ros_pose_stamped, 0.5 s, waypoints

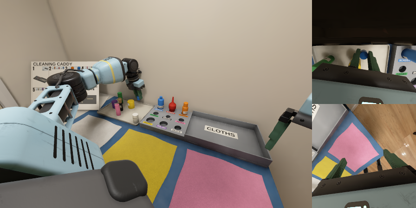R 498 19 204, 0 0 -100, 0 -100 0, 110. L 493 700 66, 22 5 -98, 29 -96 1, 23. Base. Head 55 30. Camera 190 74 407, 50 71 -50, 82 -57 0
right_pose: {position: {x: 0.4978, y: 0.0188, z: 0.2037}, orientation: {x: -1.000, y: 0.000, z: -0.001, w: 0.000}}
right_gripper: {position: 0.1100}
left_pose: {position: {x: 0.4933, y: 0.6996, z: 0.0661}, orientation: {x: -0.983, y: -0.149, z: -0.111, w: 0.009}}
left_gripper: {position: 0.0225}
base: {forward: 0.0000, left: 0.0000, turn_left: 0.000}
head: {pan: 0.961, tilt: 0.523}

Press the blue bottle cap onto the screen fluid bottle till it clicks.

right_pose: {position: {x: 0.4982, y: 0.0190, z: 0.2034}, orientation: {x: -1.000, y: 0.000, z: 0.000, w: 0.000}}
left_pose: {position: {x: 0.5165, y: 0.6475, z: 0.1287}, orientation: {x: -0.972, y: -0.207, z: -0.110, w: 0.021}}
left_gripper: {position: 0.0003}
base: {forward: -0.0001, left: 0.0000, turn_left: 0.000}
head: {pan: 0.960, tilt: 0.522}
